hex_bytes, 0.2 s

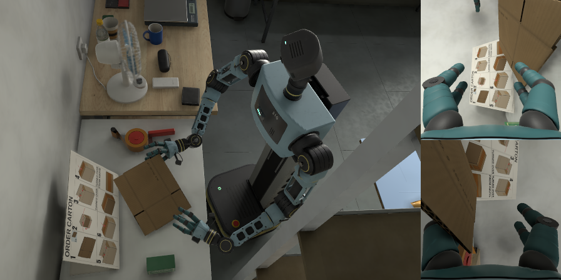R -134 1368 723, -91 0 -42, 0 -100 0, 88, tips 20 -52 131, 19 52 131, -19 52 131, -19 -52 131. L 11 1368 448, -87 0 49, 0 100 0, 83, tips 21 47 132, 19 -52 131, -19 -52 131, -19 52 131. Base. Camera 1489, 9 85 51, 99 -10 0

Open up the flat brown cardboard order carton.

80080080080080080036C7F27FD8018008008008008008008008008008008008008008008003737F2817801800800800800800800800800800800800800
